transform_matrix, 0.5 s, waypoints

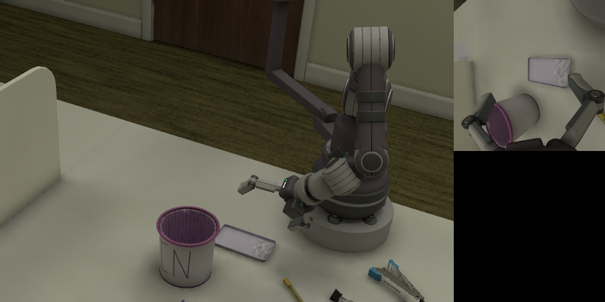R 175 41 95, 23 -66 -72, -73 37 -57, 92. Camera 597 838 757, -34 -78 -53, -93 35 8
matrix: -0.639 -0.734 0.229 0.175 -0.658 0.368 -0.657 0.041 0.398 -0.571 -0.718 0.095; gripper: 0.092

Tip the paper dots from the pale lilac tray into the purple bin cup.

matrix: 0.325 -0.767 0.554 0.170 -0.485 -0.638 -0.598 0.037 0.812 -0.074 -0.579 0.069
